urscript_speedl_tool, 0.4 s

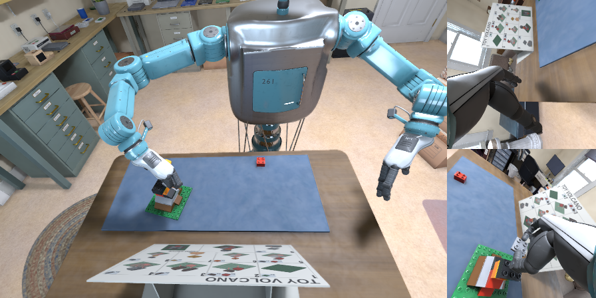R -215 548 370, 0 100 0, 82 0 -57, 16, tips 17 25 107, 17 67 108, 7 45 63. L 420 529 328, 20 94 -28, 81 0 58, 96, tips 15 12 123, 21 -106 124, 4 -106 125. Base. Camera 685, -6 73 68, 100 9 0

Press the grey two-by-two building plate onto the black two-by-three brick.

speedl(in_tool([-0.049, -0.083, 0.017, 0.00, 0.00, -0.59]), a=5) # right
rq_move(253) # right
set_thumb([0.000, 0.000, 0.000]) # right
set_index([0.000, 0.000, 0.000]) # right
set_middle([0.000, 0.000, 0.000]) # right
speedl(in_tool([0.000, 0.000, 0.000, 0.00, 0.00, 0.00]), a=5) # left
rq_move(0) # left
set_thumb([0.000, 0.000, 0.000]) # left
set_index([0.000, 0.000, 0.000]) # left
set_middle([0.000, 0.000, 0.000]) # left
set_base([0.000, 0.000, 0.000])
